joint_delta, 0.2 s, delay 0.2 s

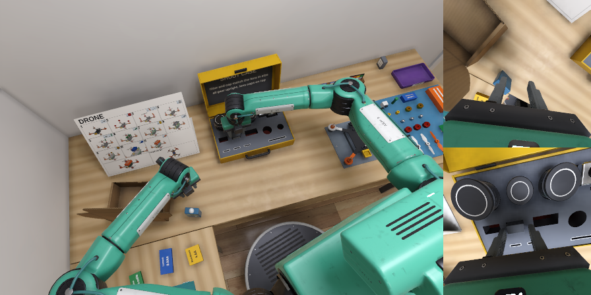R joints 78 15 -90 77 -101 84 -102, 645 -13 84, 0 0 -100, -26 -96 0, 46. L joints 103 56 -115 117 -91 74 -112, 507 274 147, 1 -1 -100, 13 -99 1, 44. Torso joints 655. Base. Camera 189 226 1097, 39 -14 -91, -49 -87 -8

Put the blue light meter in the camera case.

R519622510710513533583500 L508563472568469498922500 T498 B500500500
